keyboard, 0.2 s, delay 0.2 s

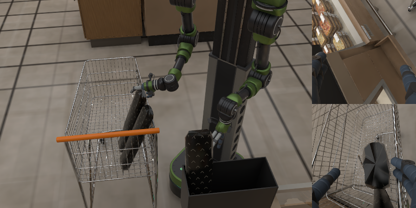R -123 1353 1537, -54 74 40, 84 48 26, 92, tips 0 -52 145, 12 55 146, -12 60 146. L 258 1336 1102, -38 80 -46, 50 60 62, 126, tips 0 75 145, 12 -74 147, -12 -74 147. Camera 2346, -1 68 73, 100 2 0

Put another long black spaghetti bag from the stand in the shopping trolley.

R> d22 r38 s35 k1 q4 x10 thumb 0 1 1 index 0 -3 0 middle 0 -6 0
